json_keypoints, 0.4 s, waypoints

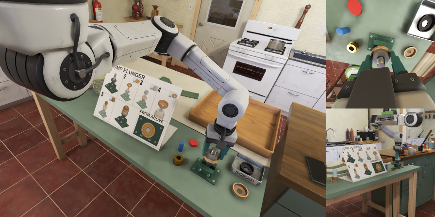R 650 -311 114, 0 0 -100, 29 -96 0, 54. Base. Camera 157 -295 609, 75 32 -58, 46 -88 11
{"arm": {"points": [649.3, -311.6, 234.4, 639.0, -275.8, 114.4, 660.5, -347.0, 114.3]}, "base": [0.0, 0.0, 0.000]}

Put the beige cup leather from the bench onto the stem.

{"arm": {"points": [649.2, -313.0, 273.2, 638.9, -277.3, 153.2, 660.4, -348.4, 153.2]}}
